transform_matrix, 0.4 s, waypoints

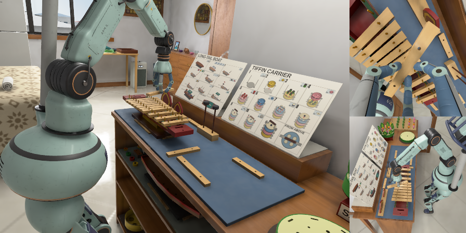R 441 228 190, 0 -1 -100, 39 -92 1, 29, tips 0 -24 147, 19 12 147, -19 12 146. Base. Camera -144 -860 501, 49 80 -34, 86 -50 7
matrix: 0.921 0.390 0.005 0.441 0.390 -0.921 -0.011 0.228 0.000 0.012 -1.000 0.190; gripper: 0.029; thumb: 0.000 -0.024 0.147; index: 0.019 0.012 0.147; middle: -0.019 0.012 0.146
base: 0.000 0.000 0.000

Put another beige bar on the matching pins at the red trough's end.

matrix: 0.996 0.088 0.003 0.401 0.088 -0.996 0.000 0.370 0.003 0.000 -1.000 0.174; gripper: 0.015; thumb: 0.000 -0.015 0.143; index: 0.016 0.006 0.145; middle: -0.016 0.005 0.144
